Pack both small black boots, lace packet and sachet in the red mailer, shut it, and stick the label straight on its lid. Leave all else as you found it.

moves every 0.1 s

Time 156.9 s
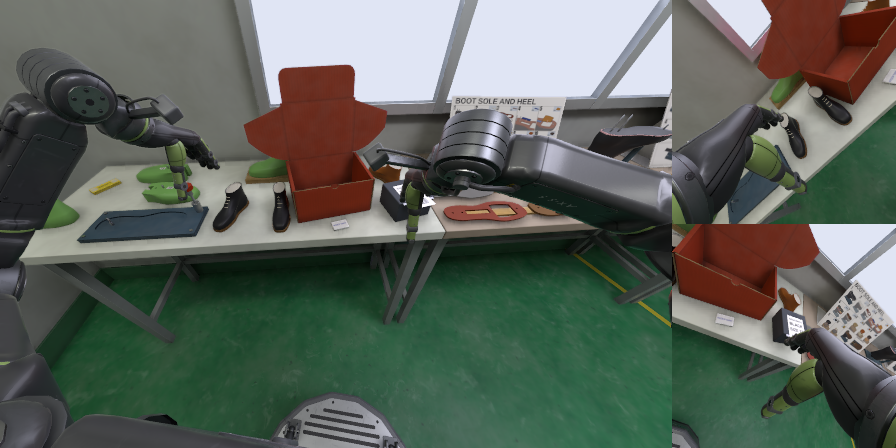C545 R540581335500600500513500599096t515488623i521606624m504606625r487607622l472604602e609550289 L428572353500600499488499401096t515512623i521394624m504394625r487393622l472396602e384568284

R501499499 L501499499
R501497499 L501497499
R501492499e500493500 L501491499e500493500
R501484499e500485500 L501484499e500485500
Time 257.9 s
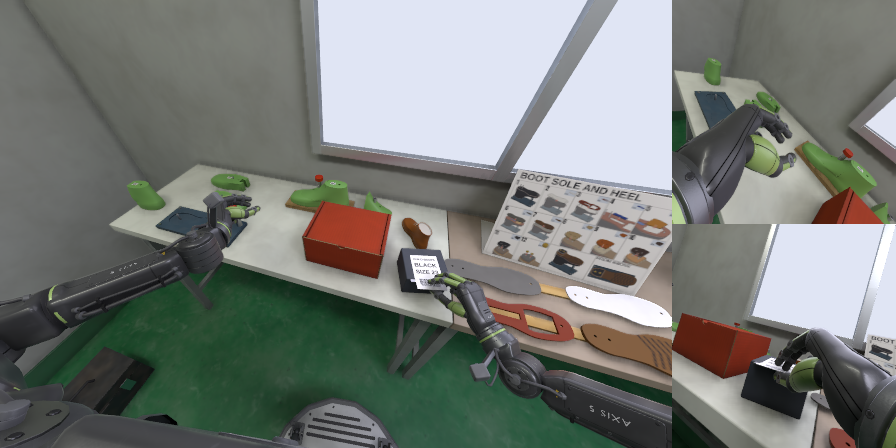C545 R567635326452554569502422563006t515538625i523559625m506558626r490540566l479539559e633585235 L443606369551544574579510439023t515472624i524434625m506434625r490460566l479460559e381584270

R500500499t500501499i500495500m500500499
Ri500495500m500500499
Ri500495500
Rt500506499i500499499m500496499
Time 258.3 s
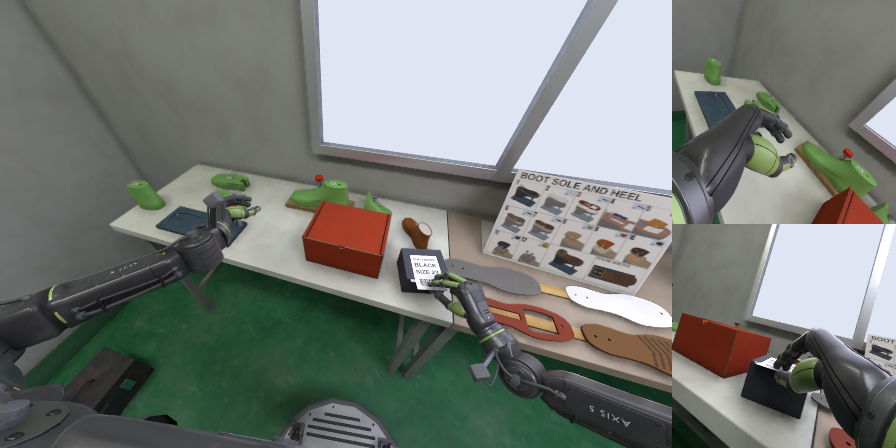C545 R567636326452554569502422563002t515539624i524553626m506559626r490540566l479539559e633585235 L443606369551544574579510439024t515473624i524434625m506434625r490460566l479460559e381584270

Rt501511497i499498498m500494498r500500498l500500498
Rt501512497m500493498r500500497
R500497500i499496498m499492497r500500497l501500497 L502498500499502501500
R500493500i499495498r500500497 L507498502498504503500
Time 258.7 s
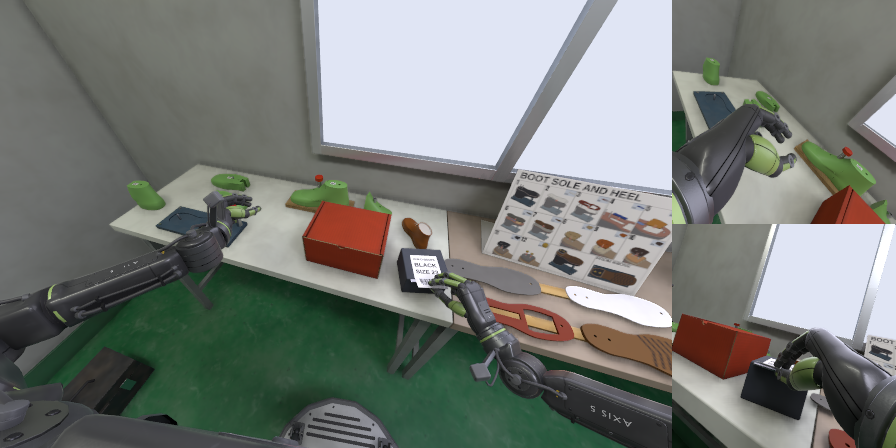C544 R567635326452554569502422563000t515543624i523554625m506557626r490540563l479539557e633585235 L443605370552545572578510438024t515473624i524434625m506434625r490460566l479460559e381583270

R500488499r500500497l501501498 L513496504496508505500
R500486497t501506497m500495497r500500497l500500498 L519495505494512506500
R500481496t501506498i499496499m500496498r500500497l500500498 L522494505494514507500
R500474497t501504499m500497499l500500498 L523494505494515508500
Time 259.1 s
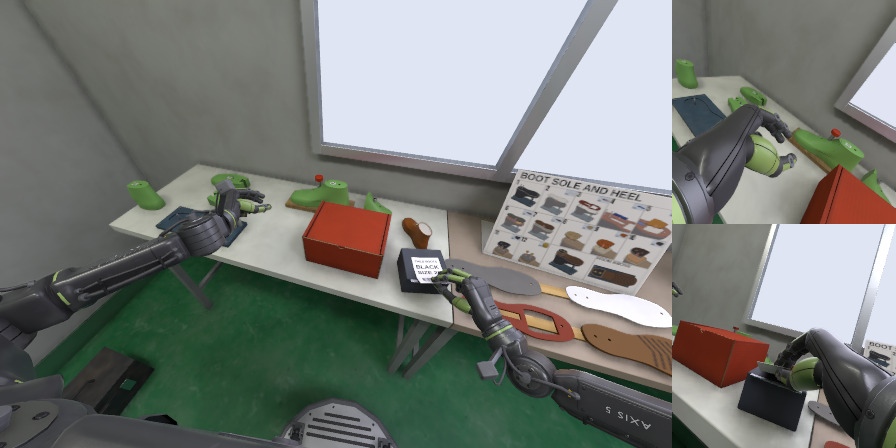C545 R567628325452554569502422563000t515543624i523554625m506555625r490540559l479540554e634581233 L452605372559556558564511424024t515473624i524434625m506434625r490460566l479460559e382582274

R500466498i499497499m500498499r500501498l500501498 L524494506493515509500
R500459499t501505498 L524494507493515509500
R497458506502501500500r499501499l500501499 L524494506494515509500e509490520
R493463517506504499500 L524494506495515509500
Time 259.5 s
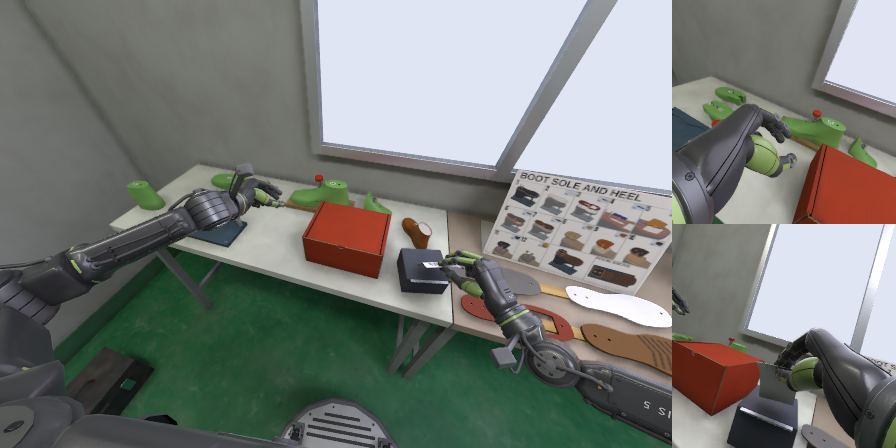C545 R567613326453554570503422562000t515542624i523554625m506555625r490541558l479541552e636573230 L461603374562567541547510412024t515473624i524434625m506434625r490460566l479460559e386579283

R484470526510506499500t500506498i500497499r500502500 L524494506496515510500
R471479532512507499500 L525495506496515510500
R462485533512507498500e480541543 L525495506497515510500
R457487530511507498500e474539546 L525495506498515511500
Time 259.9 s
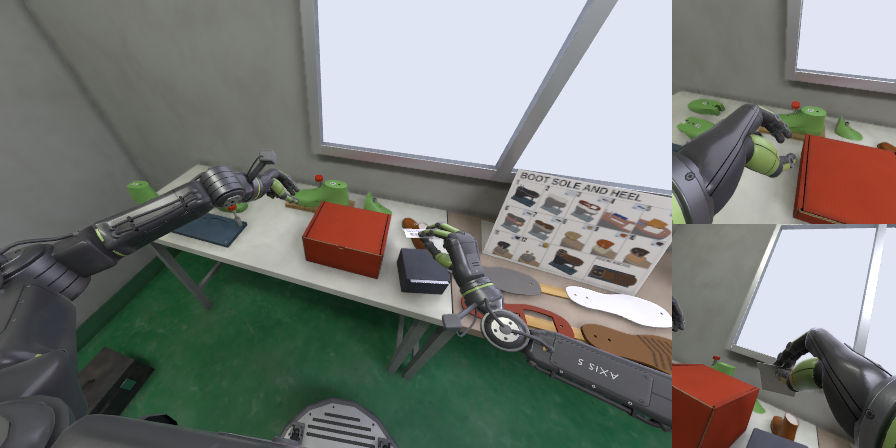C545 R554603341462541583507412547000t515543624i524554625m506555625r490542558l478541552e631586243 L473602377558579521522510403024t515473624i524434625m506434625r490460566l479460559e392576292

R454489526510506498500r499500499e468537546 L525494505498514511500
R453493524508506498500e463535543 L525494505498514511500
R453499524507505499500e458532540 L525494504499515511500
R453505524507504499500e454529537 L525494505499515510500
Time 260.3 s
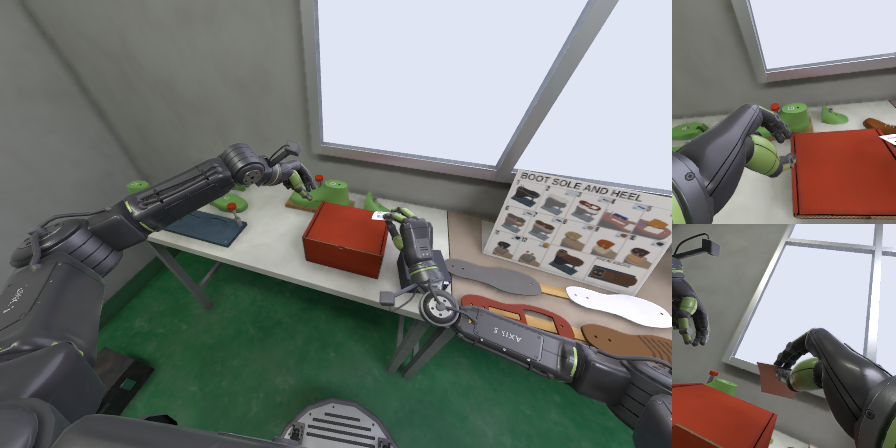C545 R534601353470531590508407535000t515543624i524554625m506555625r490542557l478541552e615601261 L484600379547588507498508400024t515473624i524434625m506434625r490460566l479460559e401572302

R453510524507504499500e451526533 L526495505499515510500
R454513523506504499500e450522528 L526495505500515511500
R460513519504503499500e455516522 L526494505501514511500
R470511513503502499500t501507498 L526494504502514511500
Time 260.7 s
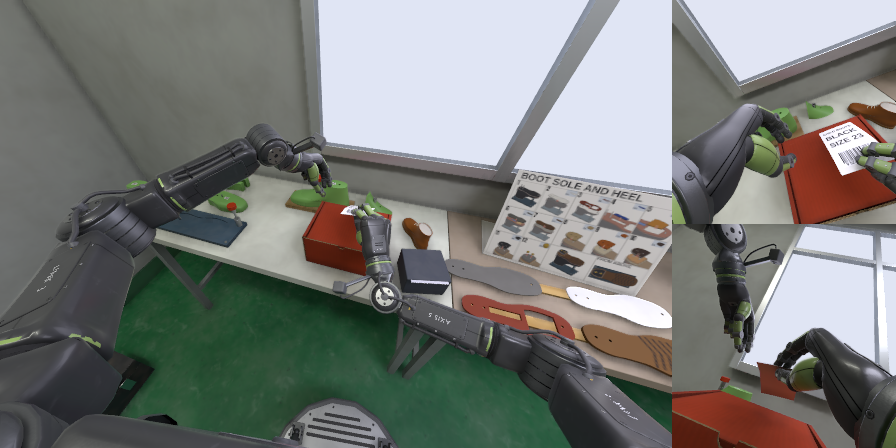C545 R517606361475525593508404528000t515543624i524554625m506555625r490542557l478541552e594611273 L493599381535594498478506403024t515473624i524434625m506434625r490460566l479460559e413568310

R482506508t501506498 L527495503502515511500
R493502502 L527495503503515510500
L527495504504514510500
L527495504504514510500
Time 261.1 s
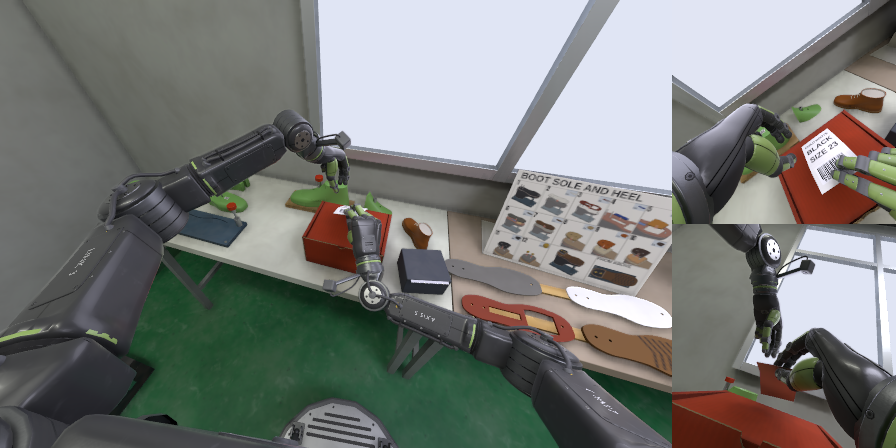C545 R512608364476524594508404526000t515543624i524554625m506556625r490542557l478541552e588612275 L505597384517599496454504411024t515473624i524434625m506434625r490460566l479460559e426564316

L527495503504515510500
L526496503504515510500
L522496503504512508500
L516497501503509506500
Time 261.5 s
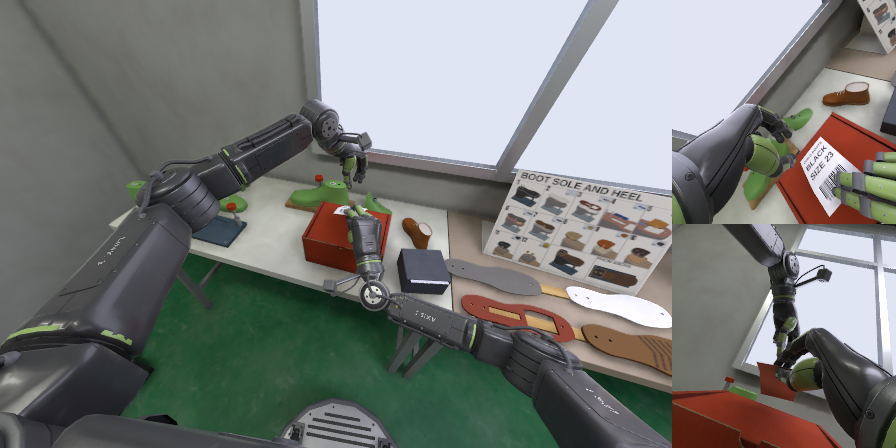C545 R512608364476524594508404527000t515543624i524554625m506556625r490542557l478541552e588612275 L514596386504600498438501422024t515473624i524434625m506434625r490460566l479460559e440560319

L510497500502506504500
hold
hold
hold
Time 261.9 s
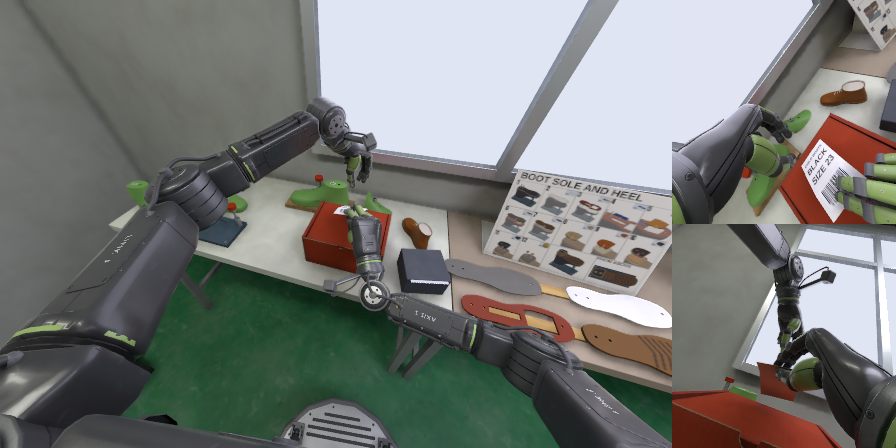C545 R512608364476524594508404527000t515543624i524554625m506556625r490542557l478541552e588612275 L516596387500600500434500425024t515473624i524434625m506434625r490460566l479460559e444559320

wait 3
L499499499
hold
L499499499
hold
hold
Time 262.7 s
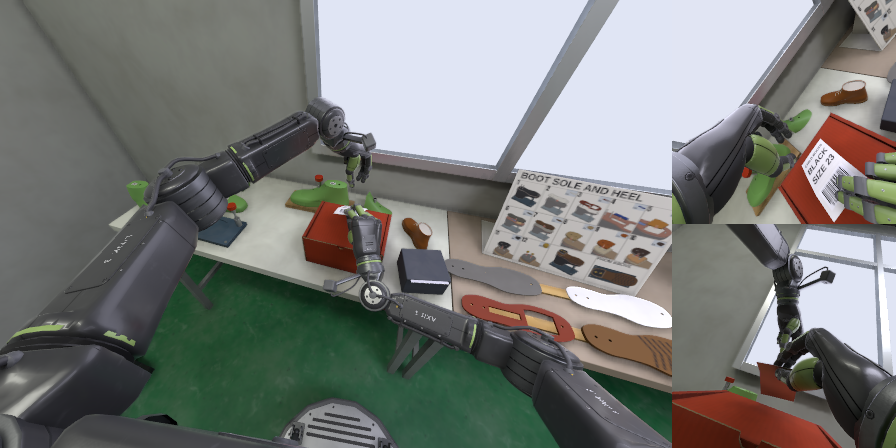C545 R512608364476524594508404527000t515543624i524554625m506556625r490542557l478541552e588612275 L516596387500600500434500425024t515473624i524434625m506434625r490460566l479460559e443559320

R501503499500498502500
R501507498500497505500
R501510498499497505500
R500509497497497505500
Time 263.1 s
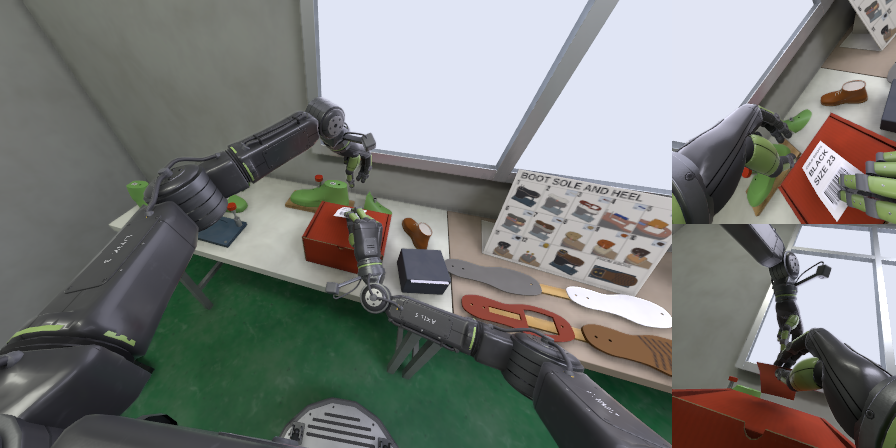C545 R512610363472523593512404527000t515543624i524554625m506556625r490542557l478541552e588613274 L516596387500600500434500425024t515473624i524434625m506434625r490460566l479460559e443559320

R500508497496498503500
R499506497496499502500 L500500498
R499505497496500501500 L499506496498500502500
R499505497496500501500 L498515493496500504500e504500500
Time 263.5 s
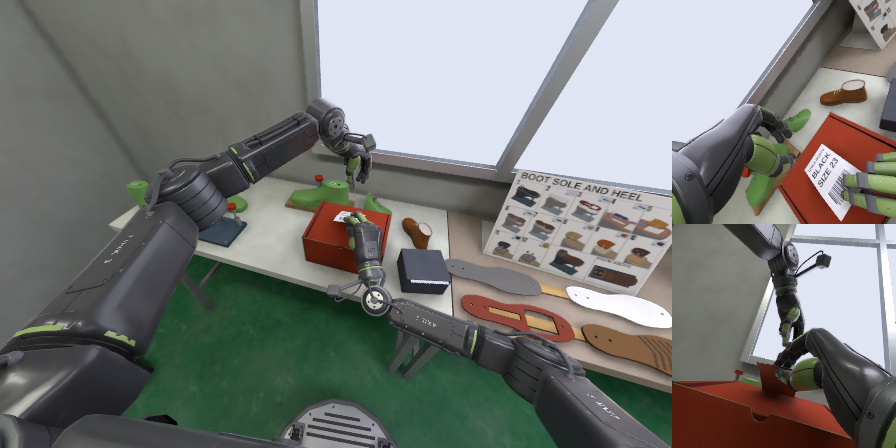C545 R512614362469528591515407534000t515543624i524554625m506556625r490542557l478541552e589614273 L516597386499600499434498425024t515473624i524434625m506434625r490460566l479460559e444560320

R500505497496500501500 L497526488492500507500
R500505497496500501500 L496533485490500510500
R499505497496500501500 L497537485490501510500
R499505497496500502500 L497535487491500508500
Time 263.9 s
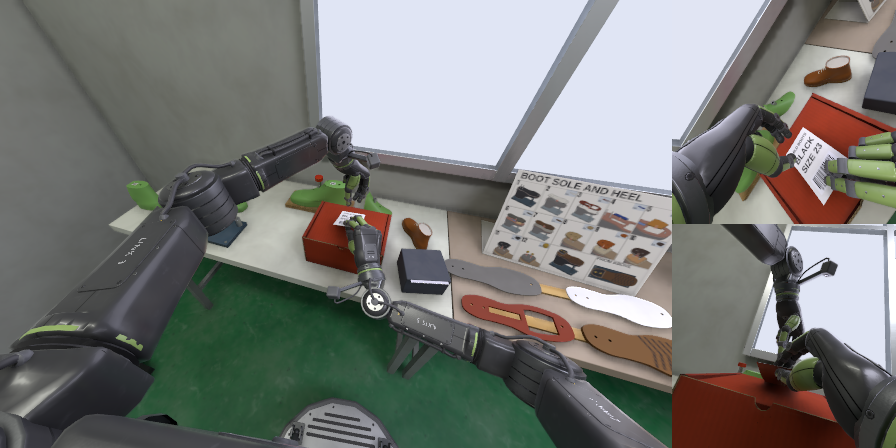C545 R512617362468532589516409539000t515543624i524554625m506556625r490542557l478541552e589615272 L514609381488598487435483426024t515473624i524434625m506434625r490460566l479460559e448563320

R499504497497500502500 L497527491494500505500
R499504497497500501500 L498519495497500503500
L499513498
L500509499
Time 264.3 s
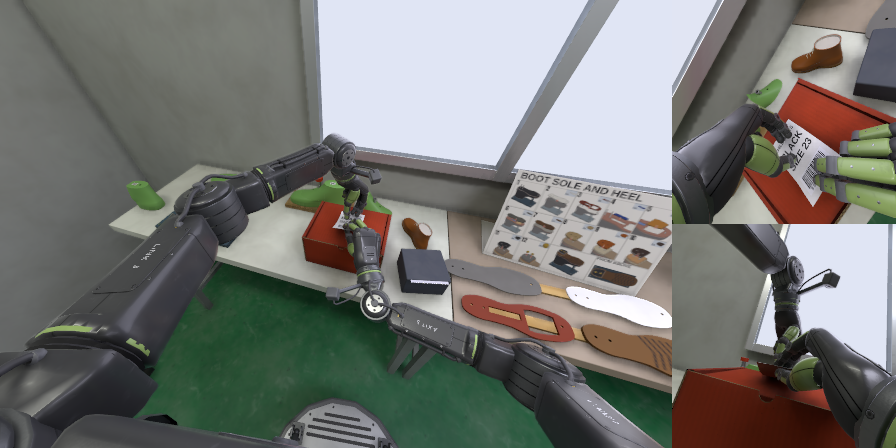C545 R511620361467536587518412543000t515543624i524554625m506556625r490542557l478541552e589615271 L513621378482596479436472428024t515473624i524434625m506434625r490460566l479460559e451567319

L500508499
L500507499
L499506498
Li500497501
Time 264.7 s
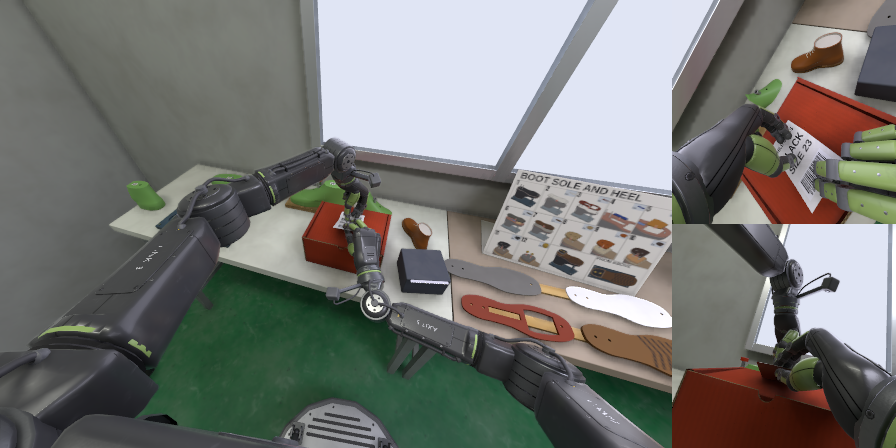C545 R511620361467536587518412543000t515543624i524554625m506556625r490542557l478541552e588615271 L514623379482596480436473428022t515473624i523436624m506435625r490460566l479460559e451568319

Lm500498501
Li501496502
Rt500505498i499498499m500499499 Li501495502
Rt500502500i500499500m500499500 Li501494502
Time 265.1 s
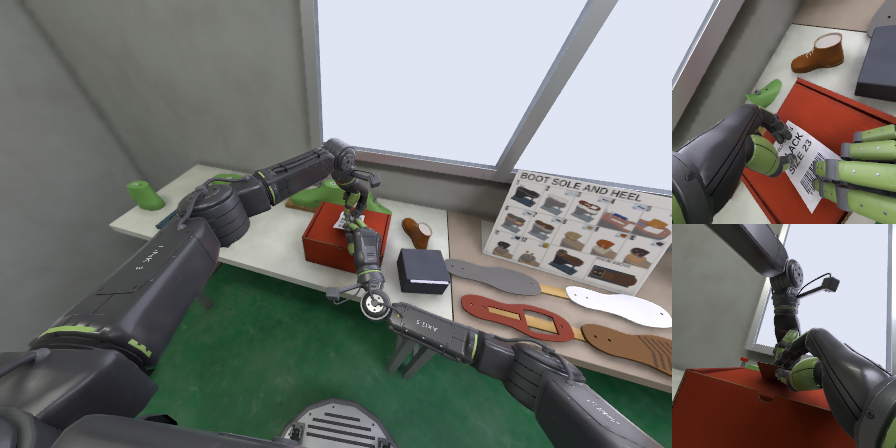C545 R511620361467536587518412543000t515543624i524554625m506556625r490542557l478541552e589615272 L514623379482596480436473428022t515473624i523437625m506435625r490460566l479460559e451568320

Rt500499500i500501500m500501500 Lm500497501
Rt500496500i500503500m500503500 Li501493502
Rt500494500i500505500m500505500 Li501492502
Rt500490500i500506500r500499504l500499503 Lm501497502
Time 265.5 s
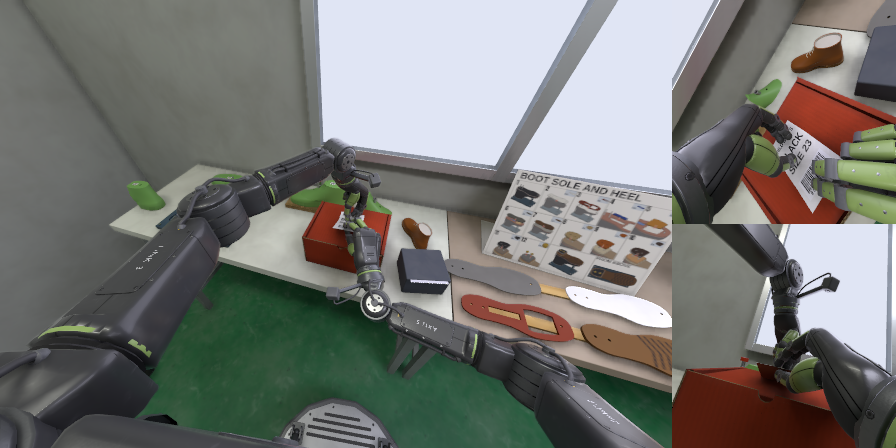C545 R511620361467536587518412543002t515540624i523556625m506558625r490542557l478541552e589615272 L514623379482596480436473428022t515473624i523437625m506434625r490460566l479460559e451568320

Rt500491500 Li502491502
Rt501492500
Rr500500502l500500502 Li502490502
R499498496r500500502 Li501489502m500496502
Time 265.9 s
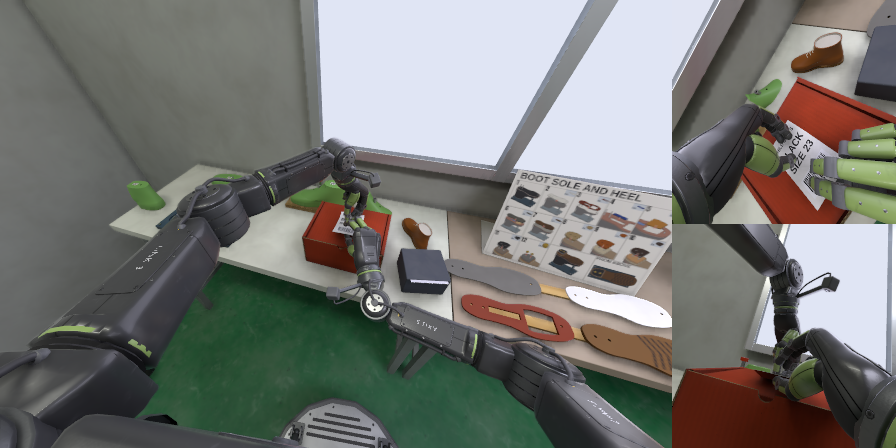C545 R511620361468536587518412543016t514530624i524561625m506561625r490541561l478540555e589615272 L514623379482596480436473428022t515473624i524437625m507434625r490460566l479460559e451568320

R498498492t502500500l501500502
R497498490r500500502 Li501488502
R496497488t503502500r500500502l501500502e502500499
R495496487t504503500r500500502 Li502487502m500494502
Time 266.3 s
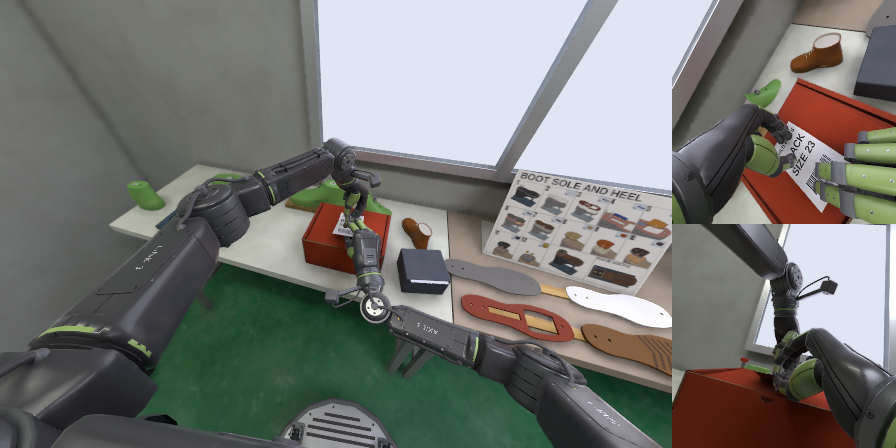C545 R511619359468536588518411543018t513528624i524561625m506561625r490541564l479540558e589616271 L514623378482596480436473428022t515473624i523437625m506436625r490460566l479460559e451568320

R495496487t505504500 Li502486502
R494497486r500499501l500499501 Li502485502m500493502
R494497485t506504500 Li502485502
R494497484t504503500r500499501 Li502485502m500493502
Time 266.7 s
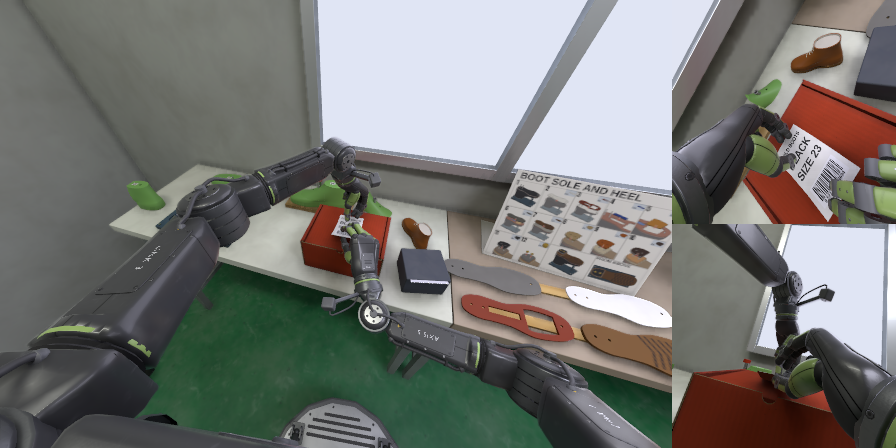C545 R509618354467536587518411543014t517532624i524561625m506561625r490541565l478539559e589617269 L514622379482596480436473428024t515473624i524434625m506433625r490460566l479460559e451568320

R498498489t499501500
R499499494 Li502487502
Rt498499500
Lm500497501
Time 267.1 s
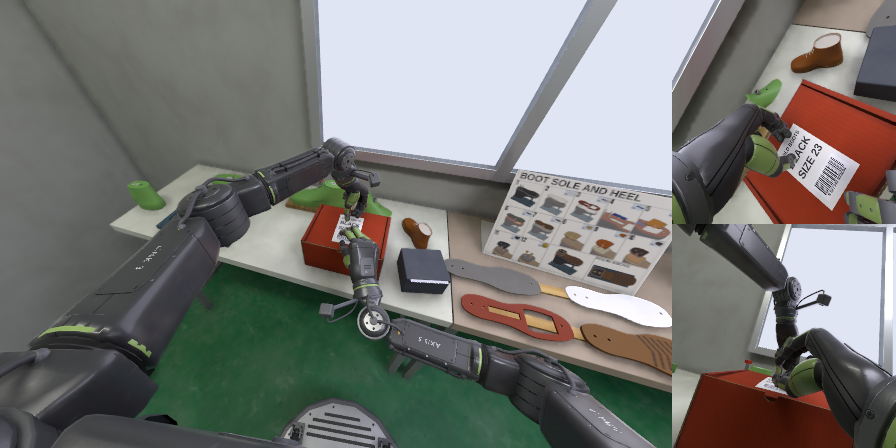C544 R508618351468536587518412543013t516533624i524561625m506561625r490540566l478539559e590618268 L514622379482596480436473428025t515473624i524433625m506432625r490460566l479460559e451568320

Li502488502
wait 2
Lm500498501
R500499500
Li501488503
Lm500498501
R500500500
Lm500499501
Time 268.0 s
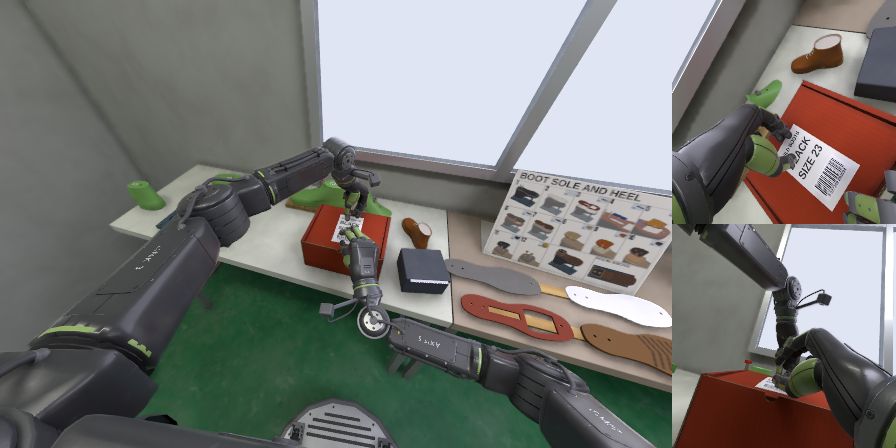C544 R508618351467536587518412543014t515532625i524561625m506561625r490540566l478539559e589618269 L514622379483596480436474428025t515473624i523434626m506432626r490460566l479460559e451568320

R504498497500499500500
R513494492500496500500 Lm500500501
R526490487500492500500e538483490 L498502499500500500500i502487501m500501500
R539487483500489500500e552472484 L498494498502499499500
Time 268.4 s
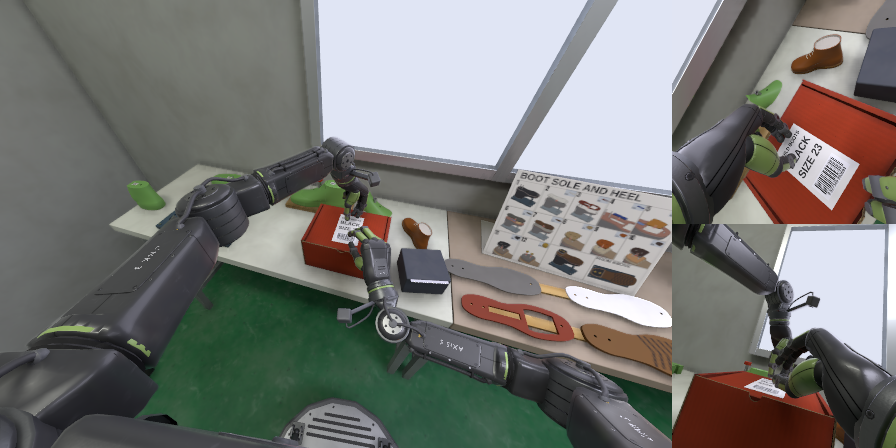C544 R514615348462536585515412544014t515532625i524561625m506561625r490540566l478539559e598614266 L514622379483597480436474428025t515473624i524433626m506432626r490460566l479460559e451568320

R546486482500488500500e556466476 L497488493504499497500i502488501
R549485482500489500500e552463471 L494488483507499495500i501497500m500501499
R543488484500491500500e541466473 L491492475508499493500i499509499e456503495
R532491488500493500500 L488498470508500492500i498511499e456506492
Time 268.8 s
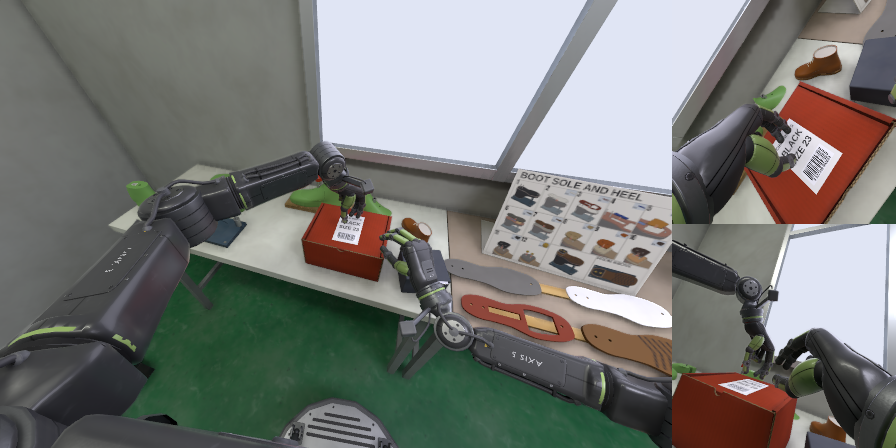C545 R533610340449537578508412547014t515532625i524561625m506561625r490540566l478539559e620599254 L511618372490599489435485425029t515473624i525425627m506434625r490460566l479460559e436568318

R518494494500496500500 L489503473507500493500i499509499e465509491
R507497498 L493509481505500495500e477511492
R501500500 L497512489503500497500e489510495
L499513495e495507497
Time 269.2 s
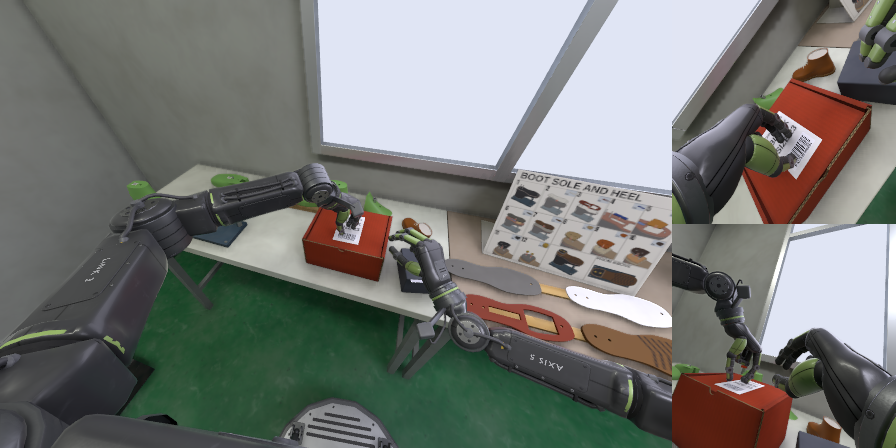C545 R539609339446537576506412547014t515532625i524561625m506561625r490540566l478539559e624595251 L509623364498600498435497424025t515473624i524433626m506434625r490460566l479460559e425572315

L499509498
hold
L499502499500500500500
L499502499502500498500
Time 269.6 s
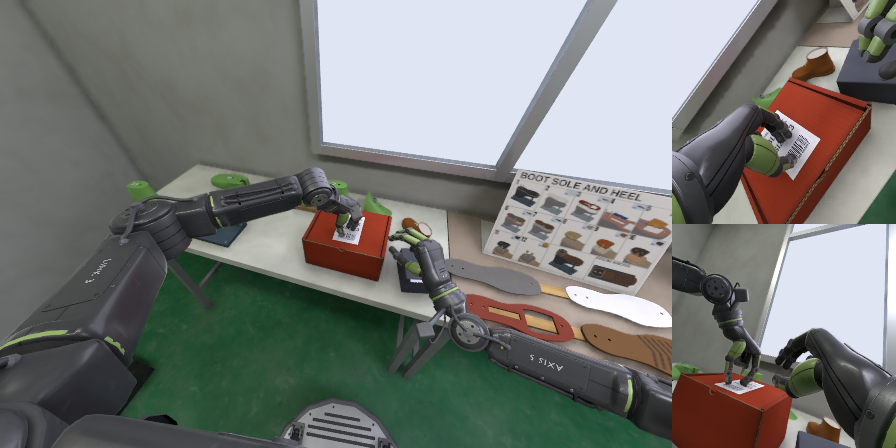C545 R539609339446537576507412547014t515532625i524561625m506561625r490540566l478539559e624595251 L509624364499600498435498424024t515473624i524434625m506434625r490460566l479460559e425573315

L498502498504500496500i500499500
L497501498506500495500
L497501498506500495500
L498502498505500495500
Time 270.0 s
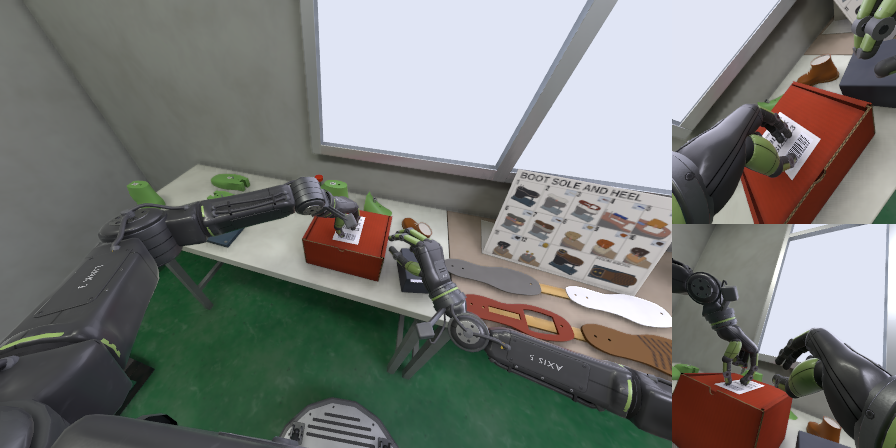C545 R539609339446537576507412547014t515532625i524561625m506561625r490540566l478539559e624595251 L509623364506600507435510425024t515473624i524433625m506434625r490460566l479460559e421575313

L499502499503500497500
hold
R500499500
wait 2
Rt500488500i500512500m500512500 L498493500501500500500t501513500i500488500m500488500
